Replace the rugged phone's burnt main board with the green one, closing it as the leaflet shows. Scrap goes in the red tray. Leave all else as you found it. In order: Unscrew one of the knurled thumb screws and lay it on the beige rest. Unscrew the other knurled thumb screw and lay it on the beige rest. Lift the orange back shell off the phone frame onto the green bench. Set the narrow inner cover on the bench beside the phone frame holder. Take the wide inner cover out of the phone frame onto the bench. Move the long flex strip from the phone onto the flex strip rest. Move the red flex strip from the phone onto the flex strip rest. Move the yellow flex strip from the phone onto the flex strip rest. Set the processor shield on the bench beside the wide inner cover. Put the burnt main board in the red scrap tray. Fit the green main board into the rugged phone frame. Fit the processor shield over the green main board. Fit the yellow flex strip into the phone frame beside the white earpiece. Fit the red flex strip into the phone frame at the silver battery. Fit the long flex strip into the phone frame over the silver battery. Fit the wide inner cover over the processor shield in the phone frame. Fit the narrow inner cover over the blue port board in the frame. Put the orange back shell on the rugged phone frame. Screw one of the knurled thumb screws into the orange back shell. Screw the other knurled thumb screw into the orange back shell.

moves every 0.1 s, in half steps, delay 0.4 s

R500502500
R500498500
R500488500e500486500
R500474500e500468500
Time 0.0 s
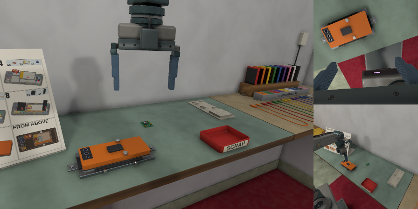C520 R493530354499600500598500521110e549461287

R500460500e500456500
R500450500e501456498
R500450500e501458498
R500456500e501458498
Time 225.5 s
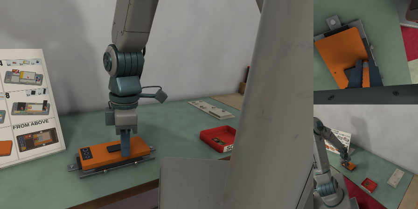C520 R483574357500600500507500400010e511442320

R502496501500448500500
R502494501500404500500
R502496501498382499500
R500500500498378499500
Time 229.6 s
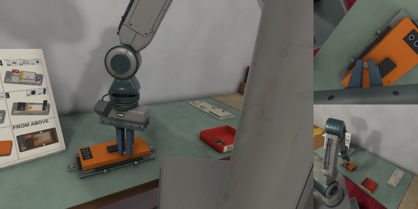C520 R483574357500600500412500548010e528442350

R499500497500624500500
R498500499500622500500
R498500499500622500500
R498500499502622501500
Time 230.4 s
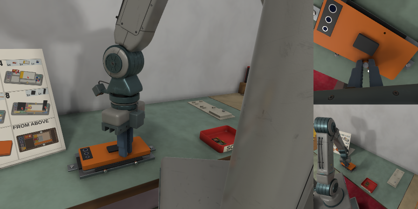C520 R483574357500600500566500575010e521440337

R498500499502622501500
R498500499502622501500
R498500499502622501500
R498500499501622503500
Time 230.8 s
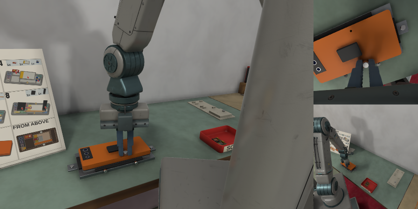C520 R483575357500600500600500495010e516441330

R498498499501620503500
R498498499502608501500
R498498499500586500500
R498498499500550500500
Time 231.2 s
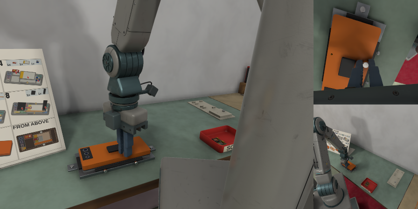C520 R483575357500600500559500419010e513442324

R498498499500518500510
R498498499499502502505
R499498502501490503500
R501496503500448500500
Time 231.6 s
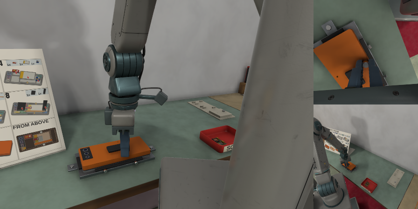C520 R483575357501600500501500400010e510443319

R502494501500404500500
R502498501498382499500
R502500501498378499500
R501502498498378499500
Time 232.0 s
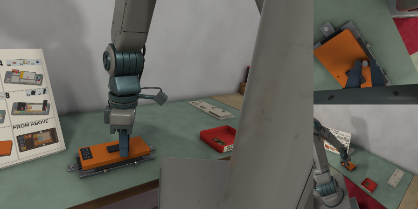C520 R482574357500600500514500401015e511442320

R500502500500378500500
R502504501500376500500
R500504500498376499500
R500502500498378499500e516496522
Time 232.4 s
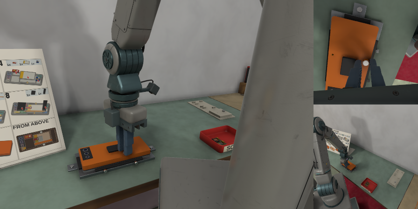C520 R482573357500600500585500447015e516440326

R500502500498378499500
R503502499498378499500
R502502501498378499500
R502502501498378499500
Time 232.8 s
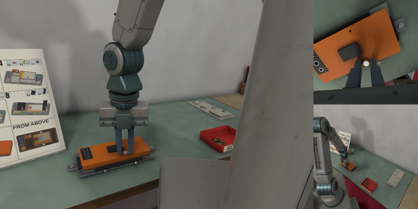C520 R482573357500600500594500533015e519440332

R500504500498378499500
R500504500497378501500
R500502500497376501500
R500502500500376500500
